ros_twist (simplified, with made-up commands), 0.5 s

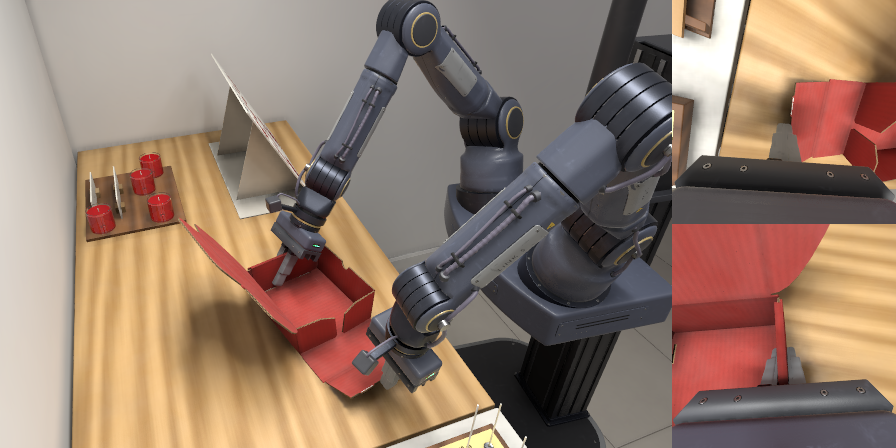R 582 -27 23, 52 19 -83, 36 -93 1, 9. L 450 276 38, 8 -22 -97, 35 -91 24, 0. Base. Camera 669 789 726, -20 -79 -58, -97 24 0

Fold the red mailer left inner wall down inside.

right_twist: {linear: {x: 0.000, y: 0.000, z: 0.000}, angular: {x: 0.00, y: 0.00, z: 0.00}}
right_gripper: {position: 0.000}
left_twist: {linear: {x: 0.003, y: -0.002, z: 0.004}, angular: {x: -0.04, y: -0.03, z: -0.01}}
left_gripper: {position: 0.000}
cmd_vel: {linear: {x: 0.000, y: 0.000}, angular: {z: 0.000}}
